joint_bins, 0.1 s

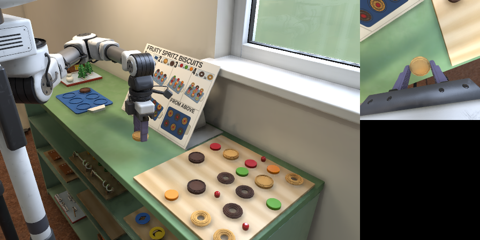R joints -35 91 85 141 82 93 98, 476 -169 82, -6 3 -100, -40 -92 0, 50. Torso joints 618. Camera -80 -787 560, 69 56 -46, 64 -77 0

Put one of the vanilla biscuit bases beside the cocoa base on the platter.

111 128 127 129 128 130 136 110 128
